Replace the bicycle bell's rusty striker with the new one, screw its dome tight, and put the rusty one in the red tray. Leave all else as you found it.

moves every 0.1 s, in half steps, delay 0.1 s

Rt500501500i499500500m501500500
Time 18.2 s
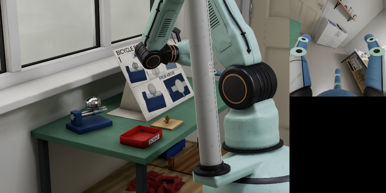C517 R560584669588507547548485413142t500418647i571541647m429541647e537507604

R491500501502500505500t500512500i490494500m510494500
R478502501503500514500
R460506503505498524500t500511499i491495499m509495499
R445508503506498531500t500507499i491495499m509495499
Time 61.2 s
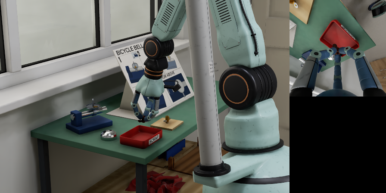C517 R501633635483597516465510407008t500488646i511506646m489506646e548499591

R487564516491500490500
R491554511494500493500
R493538506497500497500
R497522503
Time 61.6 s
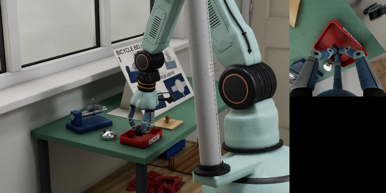C517 R499646638490599510465506406008t500488646i511506646m489506646e536507602

R500512500
hold
hold
Rt500508496i491495495m509494495
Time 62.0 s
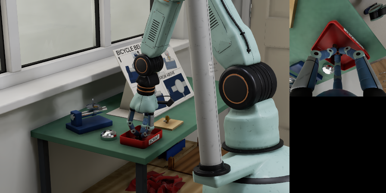C517 R498648638490599510465506406008t500488646i510506646m489506646e534509604

Rt500503499i497498499m503498499
R500500500500502500500t500499500i501500500m499501500
R500498500t500497500i503501500m498502500
R501488498t500495500i504502500m496503500
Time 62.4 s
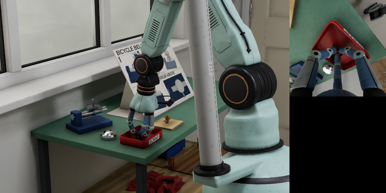C517 R498648638490599511464506407011t500487647i511507647m488506647e534509604

R503474499t500493500i507504500m494504500
R504448500i505503500m495503500
R510430502500498500500t500497500m497502500
R523430523504498502500
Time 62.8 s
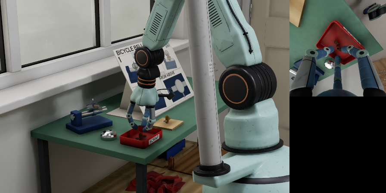C517 R499640638490599511464506407024t500480647i517510646m483510647e538505600

R538442549508500501500
R550468571511500500500
R557492581513500501500
R561504587514502502500
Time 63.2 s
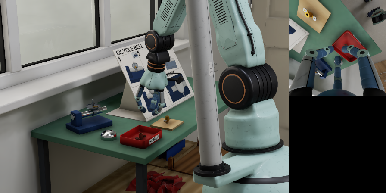C517 R508630650488598517465512407025t500480647i518510646m482510647e547500595

R560506588517502501500
R559504586517500501500
R557504581515500500500
R543504562511502500500
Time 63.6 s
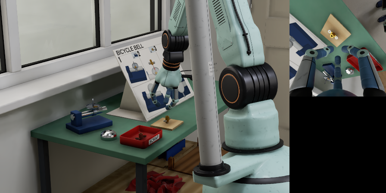C517 R521630668487595527464521409025t500480647i518510646m482510647e549502601

R526502537508502501500
R513502516
R507502505503500499500
hold
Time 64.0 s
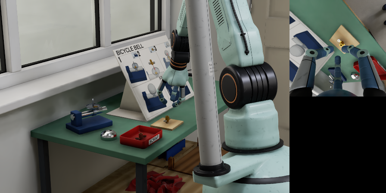C517 R526631676487594531463525410025t500480647i518510646m482510647e550503605

R500500500
hold
R497502501498498499500
R497506501495494496500
